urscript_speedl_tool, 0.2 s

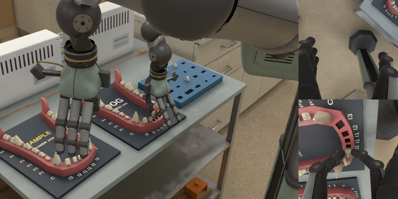R 59 798 1171, -2 100 3, 71 3 -71, 11, tips 0 -16 145, 23 99 133, 0 13 147, -23 95 136. L -107 480 641, 0 100 0, 18 0 98, 126, tips 0 76 145, 23 -74 147, 0 -74 147, -23 -74 147. Base. Camera 882, 3 54 84, 100 -5 0

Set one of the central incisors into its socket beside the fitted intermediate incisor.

speedl(in_tool([0.006, 0.000, 0.015, 0.15, 0.08, 0.00]), a=5) # right
rq_move(255) # right
set_thumb([0.000, 0.000, 0.000]) # right
set_index([0.000, 0.000, 0.000]) # right
set_middle([0.000, 0.000, 0.000]) # right
set_ring([0.000, 0.000, 0.000]) # right
speedl(in_tool([0.000, 0.000, 0.000, 0.00, 0.00, 0.00]), a=5) # left
rq_move(0) # left
set_thumb([0.000, 0.000, 0.000]) # left
set_index([0.000, 0.000, 0.000]) # left
set_middle([0.000, 0.000, 0.000]) # left
set_ring([0.000, 0.000, 0.000]) # left
set_base([0.000, 0.000, 0.00])
